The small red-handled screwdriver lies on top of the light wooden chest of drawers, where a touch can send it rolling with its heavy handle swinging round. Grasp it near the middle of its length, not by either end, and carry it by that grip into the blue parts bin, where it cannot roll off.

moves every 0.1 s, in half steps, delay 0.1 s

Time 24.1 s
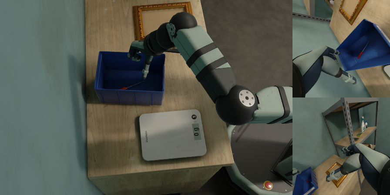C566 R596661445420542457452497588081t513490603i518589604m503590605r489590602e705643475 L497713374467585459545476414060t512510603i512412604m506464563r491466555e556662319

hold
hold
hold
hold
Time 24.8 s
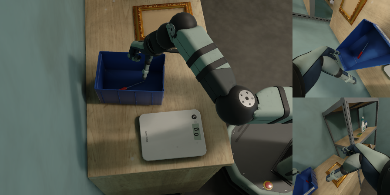C566 R596661445420542457452497588081t513490603i518589604m503590605r489590602e705643475 L497713374467585459545476414060t512510603i512412604m506464563r491466555e556662319

done
